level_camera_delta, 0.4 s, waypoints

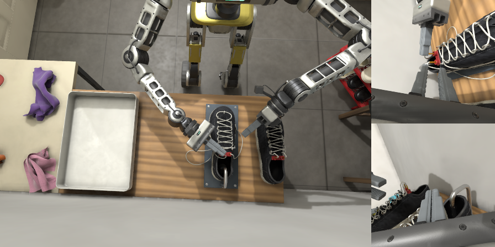R 123 857 52, 79 0 -61, -61 0 -79, 0. L 206 827 120, -65 50 -57, 38 86 33, 20. Base. Camera 1866, -1 98 18, 100 1 0

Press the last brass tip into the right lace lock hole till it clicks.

R499507500501500501500 L500500500500499500500 B500500499
